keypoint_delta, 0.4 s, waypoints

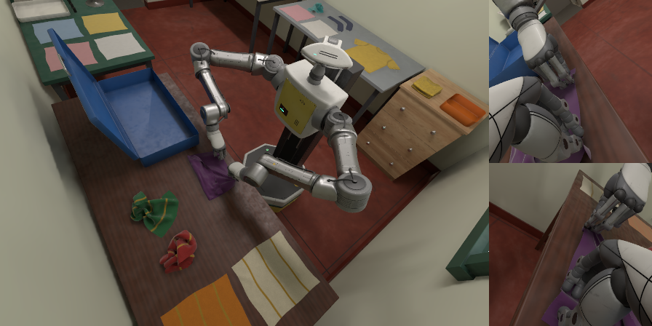R 0 981 670, 0 100 -1, 43 -1 -90, 21, tips 16 36 132, 25 73 134, 7 72 133, -11 43 69. L 92 950 515, -1 100 1, 63 1 -77, 0, tips 18 -46 133, 26 -59 135, 7 -57 135, -11 -46 60. Base. Camera 1776, 12 84 53, 99 -14 0

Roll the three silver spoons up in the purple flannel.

R501504498508499484493500516t500508499i500490498m500493499r500500495 L500500500t501490497i498507497m499506497r500500500 B500500500
